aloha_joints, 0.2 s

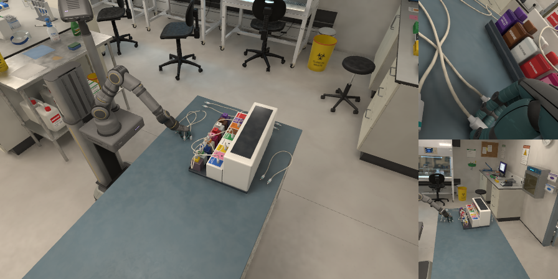R joints -37 29 -23 112 81 20 -88, 501 181 863, 0 0 -100, 82 57 0, 11, tips 13 25 106, 20 49 106, 6 49 106. Torso joints 526. Base. Camera 1165 -690 1977, -34 60 -72, 87 48 -1
[-0.652, 0.512, -0.409, 1.953, 1.412, 0.352, -1.539, 0.13, 0.013, 0.025, 0.106, 0.020, 0.049, 0.106, 0.006, 0.049, 0.106, 0.526, 0.000, 0.000, 0.000]

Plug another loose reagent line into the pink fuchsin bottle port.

[-0.645, 0.520, -0.399, 1.952, 1.435, 0.348, -1.563, 0.00, 0.014, 0.037, 0.102, 0.019, 0.044, 0.104, 0.005, 0.045, 0.104, 0.525, 0.000, 0.000, 0.000]
